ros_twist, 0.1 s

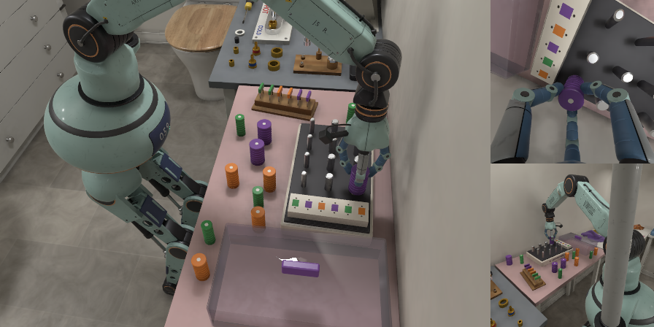R 588 -186 114, 0 -15 -99, 9 99 -15, 30, tips 0 -23 146, 20 11 146, -20 11 146. Base. Camera 499 -810 814, -17 65 -74, 98 18 -7

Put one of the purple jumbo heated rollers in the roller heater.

twist: {linear: {x: 0.001, y: -0.001, z: -0.040}, angular: {x: 0.00, y: 0.00, z: 0.00}}
gripper: {position: 0.016}
thumb: {thumb_x: 0.000, thumb_y: 0.000, thumb_z: 0.000}
index: {index_x: 0.000, index_y: 0.000, index_z: 0.000}
middle: {middle_x: 0.000, middle_y: 0.000, middle_z: 0.000}
cmd_vel: {linear: {x: 0.000, y: 0.000}, angular: {z: 0.00}}
